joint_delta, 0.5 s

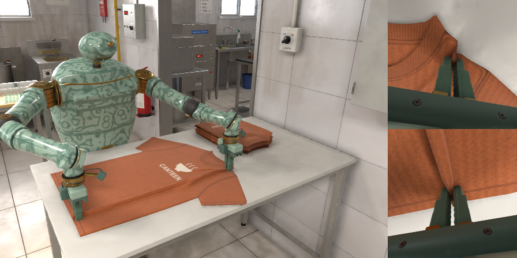R joints 97 40 -92 70 -123 99 -85, 622 -304 15, 0 -1 -100, 100 -9 0, 7. L joints 81 24 -45 45 92 -121 -43, 673 319 14, 0 -1 -100, 100 -8 0, 5. Torso joints 215. Base. Camera 1527 -550 652, -73 58 -36, 62 79 2

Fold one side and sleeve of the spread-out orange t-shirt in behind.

R506509498517500507505501 L495510502527516480524501 B500500500
